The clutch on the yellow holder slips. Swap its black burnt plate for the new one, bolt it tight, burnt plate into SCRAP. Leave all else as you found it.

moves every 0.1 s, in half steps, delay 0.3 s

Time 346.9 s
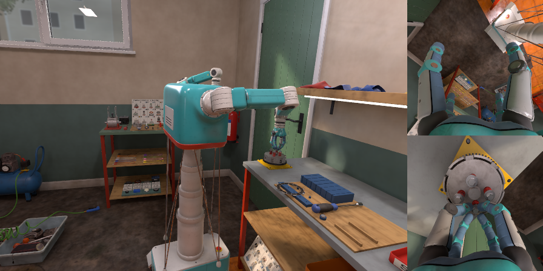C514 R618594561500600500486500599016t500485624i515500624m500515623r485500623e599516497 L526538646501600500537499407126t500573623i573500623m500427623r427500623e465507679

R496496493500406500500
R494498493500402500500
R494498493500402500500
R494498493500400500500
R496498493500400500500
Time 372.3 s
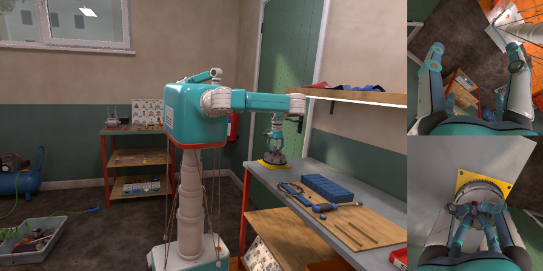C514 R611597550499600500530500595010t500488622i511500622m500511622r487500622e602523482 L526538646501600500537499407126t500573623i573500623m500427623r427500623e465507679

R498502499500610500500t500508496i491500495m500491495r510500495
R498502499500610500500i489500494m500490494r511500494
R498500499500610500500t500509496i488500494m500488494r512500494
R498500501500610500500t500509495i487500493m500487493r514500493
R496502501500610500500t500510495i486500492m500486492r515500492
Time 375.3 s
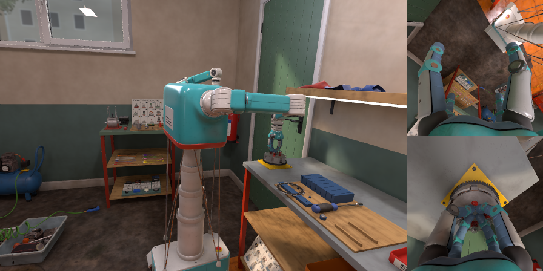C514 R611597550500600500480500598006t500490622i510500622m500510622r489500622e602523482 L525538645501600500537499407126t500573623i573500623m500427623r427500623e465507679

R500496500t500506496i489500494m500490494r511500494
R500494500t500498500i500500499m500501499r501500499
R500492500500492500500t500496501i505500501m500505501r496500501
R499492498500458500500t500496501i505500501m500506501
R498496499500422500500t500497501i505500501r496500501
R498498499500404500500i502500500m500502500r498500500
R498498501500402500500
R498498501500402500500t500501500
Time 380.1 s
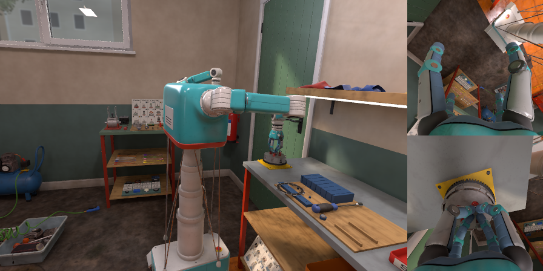C514 R611597550500600500447499585006t500491622i511500622m500511622r489500622e602525481 L525538645501600500537499407126t500573623i573500623m500427623r427500623e465507679

hold
hold
Rt500516489i476500483m500476483
R498498501t500511493i482500488m500482488r519500488
R498496501t500502498i494500496m500494496r506500496
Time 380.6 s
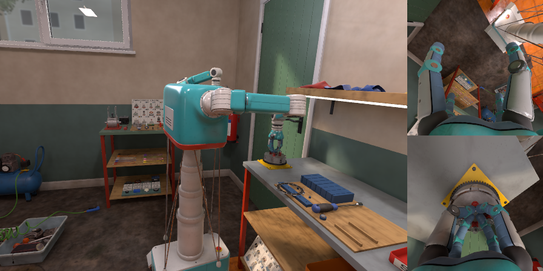C514 R611597550500600501480499598006t500491622i511500622m500511622r489500622e602524481 L526538645501600500537499407126t500573623i573500623m500427623r427500623e465508679

Rt500495501i503500501m500503501r497500501
R498494501t500494501i504500501m500504501r496500501
Rt500494502i505500502m500505502r495500502
Rt500497501i503500501m500503501r497500501
R500498500t500499500
R500496500t500501500
R498488501500496500500
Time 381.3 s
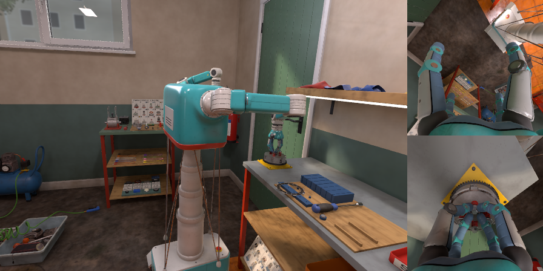C514 R611596550500600501480499598017t500484623i515500623m500515623r485500623e602523481 L526538646501600500537499407126t500573623i573500623m500427623r427500623e465508679

R498480501500488500500
R498478501500470500500
R498480501500448500500
R499488502499424498500
R497494505499408498500
R498496507500400500500
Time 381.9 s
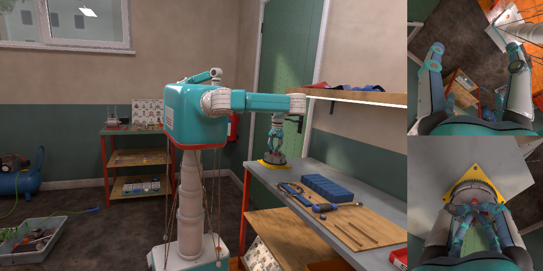C514 R611593551499600501463499593016t500485623i515500623m500515623r485500624e602521481 L526538646501600500537499407126t500573623i573500623m500427623r427500623e465508679

R497496505500396500500
R497498505500394500500
R497498505500396500500
R497498505500396500500
R497498505500394500500
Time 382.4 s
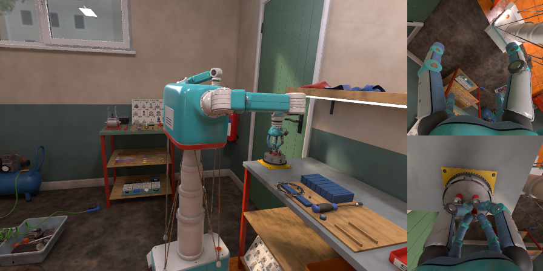C514 R611592552500600500404500528016t500485623i515500623m500515623r485500624e602522483 L526538646501600500537499407126t500573623i573500623m500427623r427500623e465508679

R497498505500394500500
R497498505500396500500
R497498505500396500500
R497496505500396500500
R497496505502396499500
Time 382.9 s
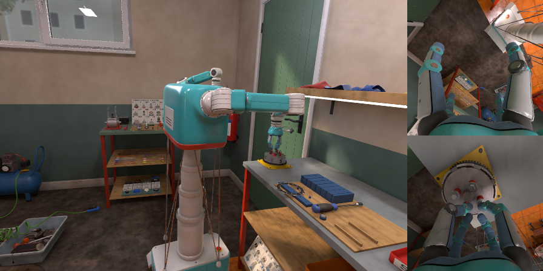C514 R610592554500600500424499434016t500485623i515500623m500515623r485500624e602522485 L526538646501600500537499407126t500573623i573500623m500427623r427500623e465508679

R497496505502396499500
R497498505500394500500
R497498505500396500500
R497498505500396500500
R497498505500394500500
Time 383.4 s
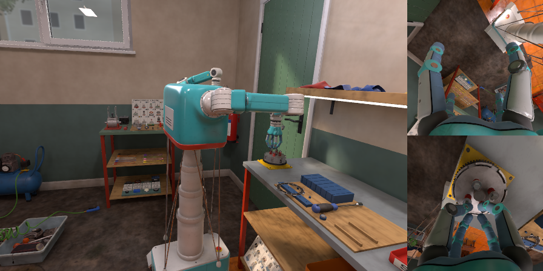C514 R610592555500600500514500401016t500485623i515500623m500515623r485500624e601523486 L526538645501600500537499407126t500573623i573500623m500427623r427500623e465508679

R497496505500394500500
R498496507500396500500
R498496507500396500500
R497498505500394500500
R497498505500394500500
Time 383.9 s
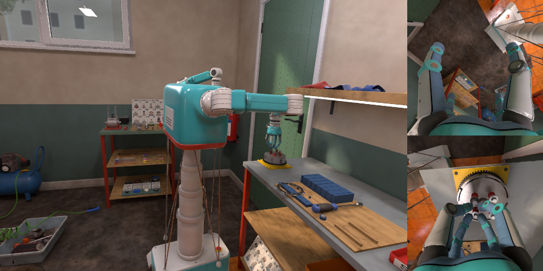C514 R610592557500600500591500458016t500485623i515500623m500515623r485500624e601523487 L526538646501600500537499407126t500573623i573500623m500427623r427500623e465508679

R497498505500396500500
R497496505500396500500
R497498505500398500500
R497502505500408500500
R499506502500422500500
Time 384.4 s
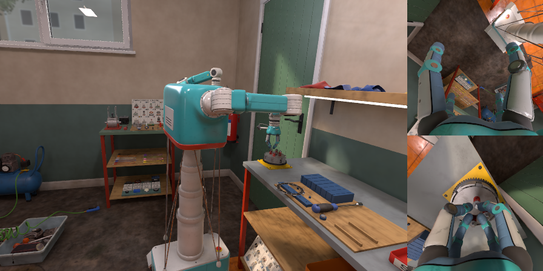C514 R609592558500600500585500553016t500485623i515500623m500515623r485500624e601523489 L526538646501600500537499407126t500573623i573500623m500427623r427500623e465508679

R499510502500446500500
R498514501500468500500
R498508501500486500500
hold
hold
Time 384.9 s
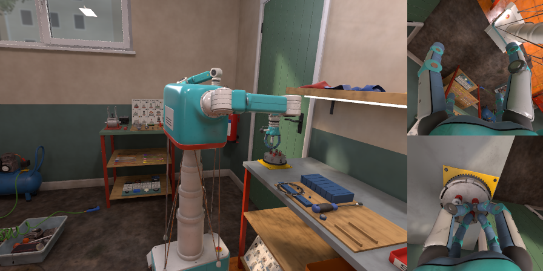C514 R609594560500600500530500596016t500485623i515500623m500515623r485500624e600525490 L526538646501600500537499407126t500573623i573500623m500427623r427500623e465508679

hold
R499502498t500503499i495500498m500495498r505500498
R499506498500508500500t500514493i480500489m500480489r520500489
R498504499500546500500t500504498i494500497m500495497r506500497
R498500501500586500500t500504498i494500497m500495498r506500497
R498500501500604500500t500504498i493500497m500494497r507500497
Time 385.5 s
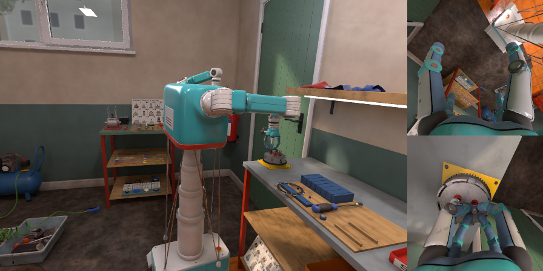C514 R609596560500600500527500596012t500487623i513500622m500513622r487500623e600526490 L526538646501600500537499407126t500573623i573500623m500427623r427500623e465508679

R498500501500610500500t500505497i492500496m500492496r509500496e499496504
R498500501500610500500t500506497i490500495m500491495r510500495
R498500501500610500500t500507496i489500494m500490494r511500494
R498500501500608500500t500508496i488500493m500489494r512500493
R498500501500608500500t500509495i487500492m500487493r514500492
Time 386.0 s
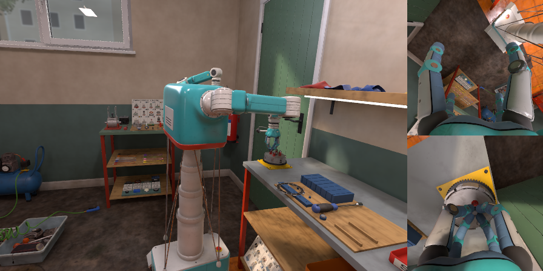C514 R609596560500600500590500544008t500489622i511500622m500511621r489500622e600525491 L526538645501600500537499407126t500573623i573500623m500427623r427500623e465507679

R498500501502608499500i486500492m500486492r515500491
R498500501502610499500t500510494i484500491m500485491r516500490
R498500501500610500500t500511494i483500490m500484490r517500490
R498500501500608500500t500512493i482500489m500483489r518500489
R498500501500608500500i481500488m500482489r519500488
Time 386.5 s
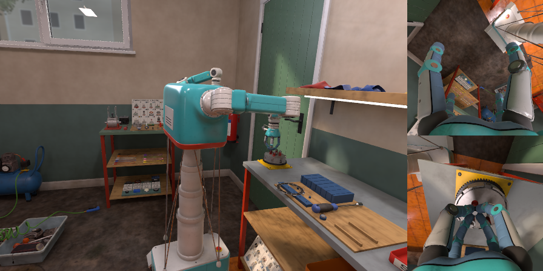C514 R609596559500600500583500445008t500489622i511500622m500511621r489500622e600526490 L525538645501600500537499407126t500573623i573500623m500427623r427500623e465507679

R499500502500608500500t500513492i480500487m500481487r520500486
R499500502500610500500t500514492i479500486m500480487r521500486
R500500500502608499500t500515491i478500485m500478486r523500485
R500500500502608499500t500515490i477500484m500477484r524500483
R501500502502610499500t500516489i476500483m500476483
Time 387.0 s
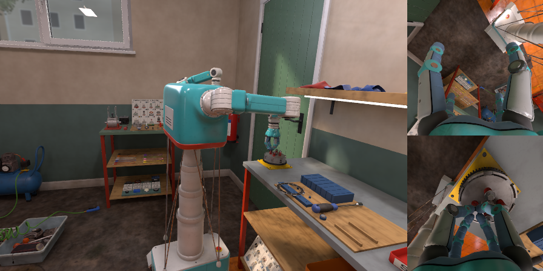C514 R609596559500600499485499401007t500490622i511500622m500511621r489500622e600526491 L525538645501600500537499407126t500573623i573500623m500427623r427500623e465507679

R501500502500610500500t500517489i475500482m500475482r525500481
R500500500500608500500t500517488i474500481m500475481r526500480
R500500500500608500500t500518488i473500480m500474480r527500479e501496502
R500500500502610499500t500519487i472500479m500473479r528500478
R500500500501610498500t500519486i471500477m500472477r529500476
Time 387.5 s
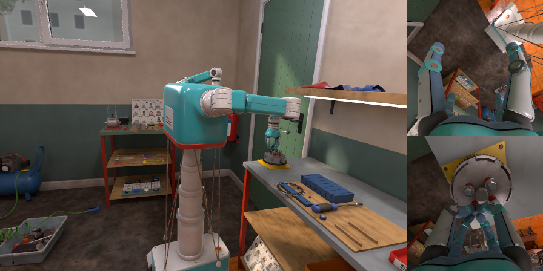C514 R609596560499600500407499463007t500490621i511500622m500511622r489500622e600527490 L525538645501600500537499407126t500573623i573500623m500427623r427500623e465507679

R500500500499608498500t500520485i470500476m500471476r530500475
R500500500500610500500i469500475m500470475r531500474
R500500500500610500500t500521484i468500474m500469474r531500473
R500500500500608500500t500522484i468500473m500469473r532500472
R500500500500600500500t500522483i467500471m500468472r533500471
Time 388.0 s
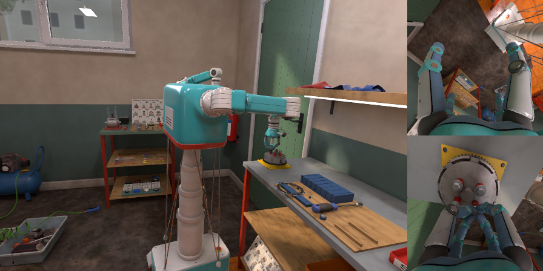C514 R609596560500600500415500552007t500490621i511500622m500510622r489500622e600527490 L525538645501600500537499407126t500573623i573500623m500427623r427500623e465507679

R499498498499562498500t500523482i466500470m500467470r534500470
R499498498499522498500i465500468m500466469r534500468
R499498498500504500500i466500469m500467470r534500469
Rt500521485i469500474m500470475r531500474
Rt500519487i471500477m500472478r529500477
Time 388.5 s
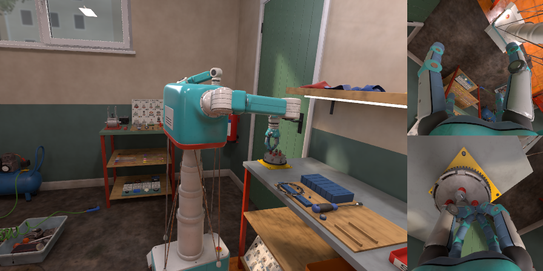C514 R609596560500600500478500597006t500490621i511500622m500510622r489500622e600527490 L526538646501600500537499407126t500573623i573500623m500427623r427500623e465508679

R500496500t500514491i477500484m500478484r523500484
R500494500t500504498i491500495m500492495r508500495
R498492501t500496502i502500501m500503501r497500501
R498492501499492498500t500495502i504500502m500505502r496500502
R498492501500454500500t500495502m500505502r495500502
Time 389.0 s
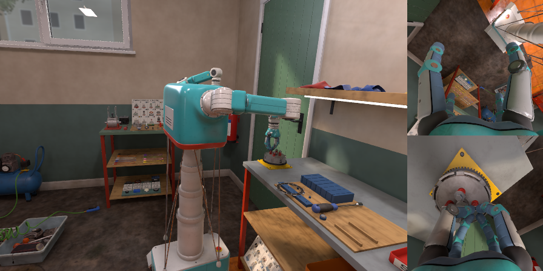C514 R609596560500600501478499598007t500490621i511500622m500511622r489500622e600527489 L526538646501600500537499407126t500573623i573500623m500427623r427500623e465508679

R498496499500414500500t500497501i503500501
R499498498500396500500t500499500i501500500m500501500r499500500
R500498500500392500500t500501500
R498498501500392500500
R498498499500392500500t500501500
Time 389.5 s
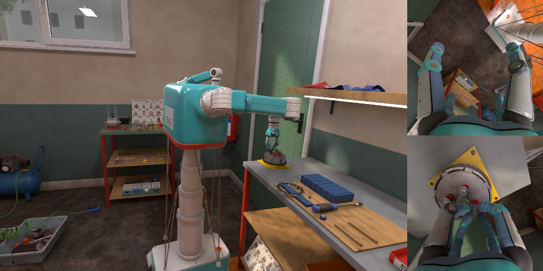C514 R609595560500600500438500579017t500484624i515500623m500515623r485500624e600527490 L526538646501600500537499407126t500573623i573500623m500427623r427500623e465507679

R498498499500390500500
R498496499500390500500
R498496501500392500500
R500498500502392499500
R499498498502392499500
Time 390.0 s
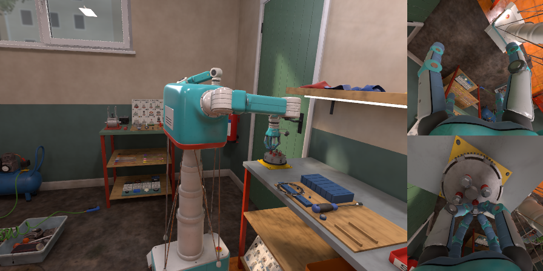C514 R609595560499600500401499487016t500485624i515500623m500515623r485500623e600526490 L526538645501600500537499407126t500573623i573500623m500427623r427500623e465508679

R499498498500392500500
R498498499500390500500
R498498501500392500500
R500496500500392500500
R498496499500392500500
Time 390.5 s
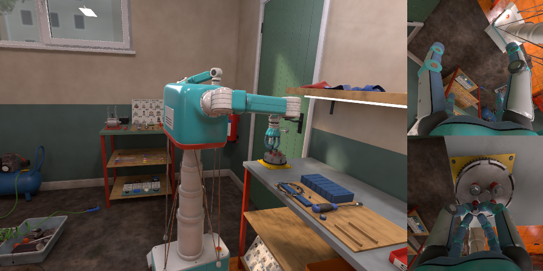C514 R609596560499600500471500404016t500485624i515500623m500515623r485500623e600526490 L526538646501600500537499407126t500573623i573500623m500427623r427500623e465507679

R498498499502392499500
R500498500502392499500
R500496500500390500500
R498496501500392500500
R498498499500392500500
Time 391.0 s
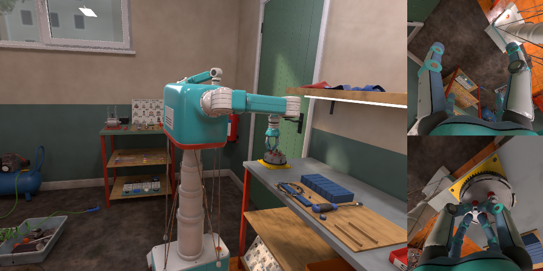C514 R609596560500600500567500426016t500485624i515500623m500515623r485500623e600526490 L526538646501600500537499407126t500573623i573500623m500427623r427500623e465508679

R499498498500392500500
R499496498500390500500
R498496501500390500500
R498498501500392500500
R498498501500392500500
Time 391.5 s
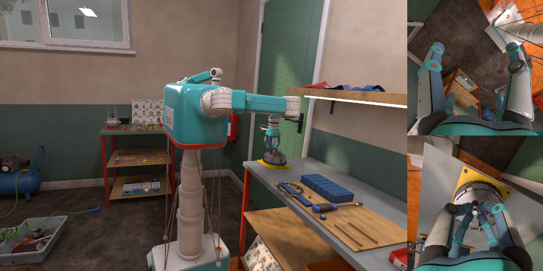C514 R609596560500600500600500509016t500485624i515500623m500515623r485500623e600526490 L526538645501600500537499407126t500573623i573500623m500427623r427500623e465508679

R499498498500390500500
R499496498500398500500
R498496499500438500500
hold
hold
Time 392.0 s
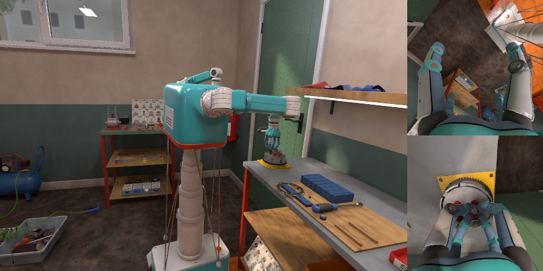C514 R609596560500600500543500590016t500485624i515500623m500515623r485500623e600525490 L526538646501600500537499407126t500573623i573500623m500427623r427500623e465508679

R500498500
Rt500504500i496500500m500496500r504500500
R498502501t500506497i493500497m500494497r507500497
R498506501500506500500t500516491i478500487m500479488r522500487
R499504498500546500500t500504498i495500498m500496498r505500498
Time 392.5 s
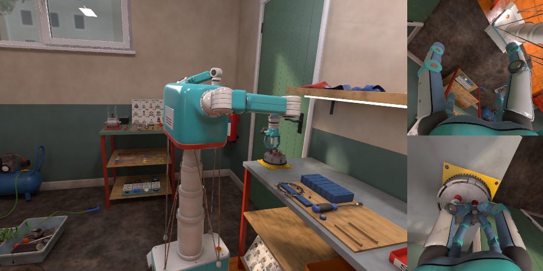C514 R609595560500600500526500597016t500486624i515500623m500515623r485500623e600525490 L526538646501600500537499407126t500573623i573500623m500427623r427500623e465508679

R498502499500588500500t500510495i485500492m500487493r515500492
R498502499500606500500t500518488i474500481m500476483r527500481
R498502499500608500500t500523484i468500474m500470476r532500474
R498502501500610500500t500521485i470500475m500475480r531500475
R498502501500610500500t500520486i471500477m500476482r530500477
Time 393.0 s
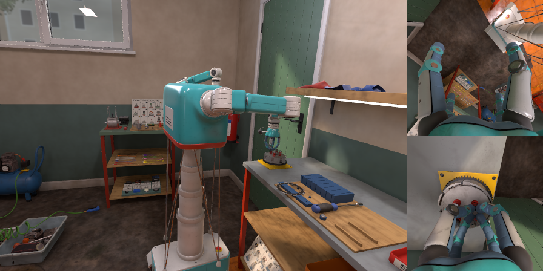C514 R609596560500600500565500576005t500490622i511500622m500509621r489500622e600526490 L525538645501600500537499407126t500573623i573500623m500427623r427500623e465507679

R498502501500610500500i472500478m500477483r529500478
R498502501500610500500t500519487i473500479m500478484r528500479
R498502501502610499500i473500480
R498502501502610499500t500518488m500479485r527500480e501498502
R498502501501610502500i474500481
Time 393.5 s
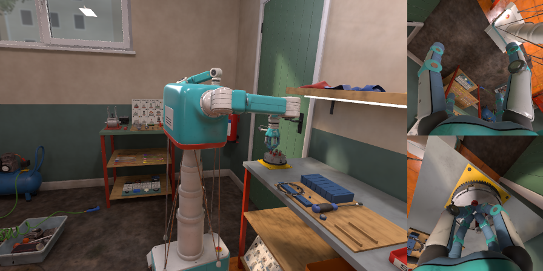C514 R609596560500600499599499484003t500491622i511500622m500507620r489500622e600527491 L525538645501600500537499407126t500573623i573500623m500427623r427500623e465508679

R498502501501610502500
R498502501500610500500
R498502501500610500500
R498502501500610500500
R498502501500610500500
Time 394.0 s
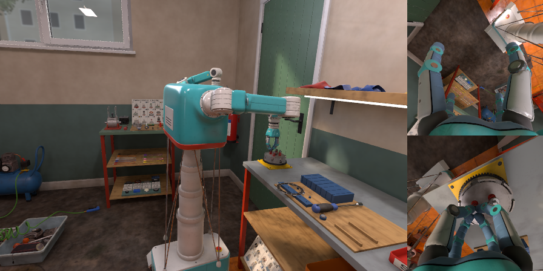C514 R609596559500600499526499404003t500491622i511500622m500507620r489500623e600526490 L525538645501600500537499407126t500573623i573500623m500427623r427500623e465508679

R498502501500612500500
R500502500500610500500m500480486r526500481
R500502500502608499500
R500502500502610499500
R500502500500610500500
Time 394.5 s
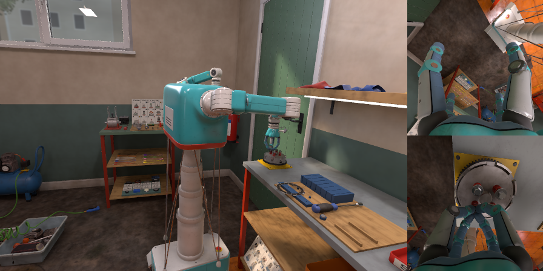C514 R609596559499600499438499421003t500491622i511500622m500507620r489500623e600527490 L525538645501600500537499407126t500573623i573500623m500427623r427500623e465508679

R501502502500610500500
R501502502500610500500
R500502500500610500500
R500502500500612500500
R500502500500610500500
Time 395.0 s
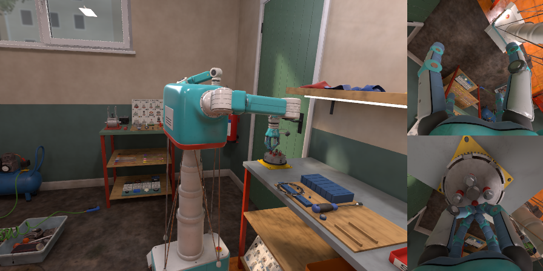C514 R609596560500600500401500513003t500491622i511500622m500507620r489500622e600528490 L525538645501600500537499407126t500573623i573500623m500427623r427500623e465508679

R500502500500610500500
R500502500500602500500
R500502500500564500500
R500502500500524500500
hold
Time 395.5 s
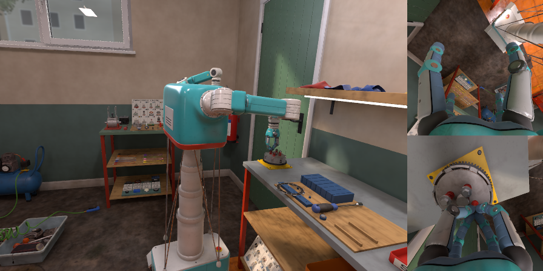C514 R609596560500600500460500592003t500491622i511500622m500507620r489500622e600529490 L525538645501600500537499407126t500573623i573500623m500427623r427500623e465508679

hold
R499498498t500509495i486500492m500489494r514500492
R499496498t500501500i499500500m500499500r501500500
R500494500t500498500i502500500m500501500r498500500
R500494500500492500500m500502500
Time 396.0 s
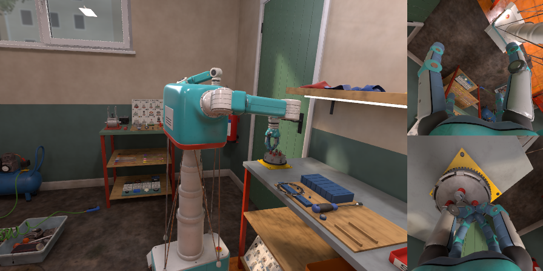C514 R609596560500600500478500598003t500491622i511500622m500507620r489500622e600529489 L525538645501600500537499407126t500573623i573500623m500427623r427500623e465508679

R498496501500454500500
R498496499500414500500
R498498499500396500500
R500498500500392500500
R500498500500392500500
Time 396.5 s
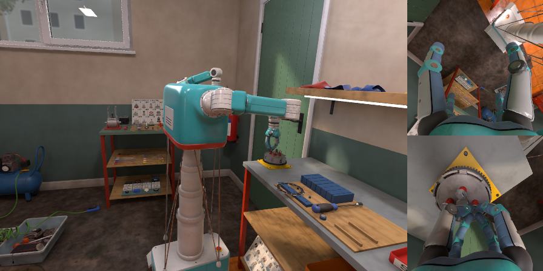C514 R609596560500600500455500589008t500488622i512500622m500509620r488500622e600528490 L526538646501600500537499407126t500573623i573500623m500427623r427500623e465508679

R498498499500390500500
R498496499500390500500
R500496500502392499500
R500498500502392499500
R499498498500390500500
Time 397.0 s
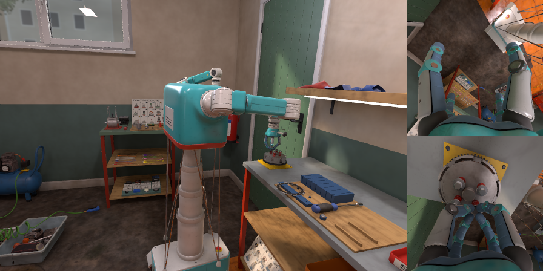C514 R609596560499600500400499508008t500488622i513500622m500510620r487500623e600528490 L526538646501600500537499407126t500573623i573500623m500427623r427500623e465508679

R499498498500390500500
R498498501500392500500
R498496501500392500500m500499499
R500496500500392500500
R500498500500390500500
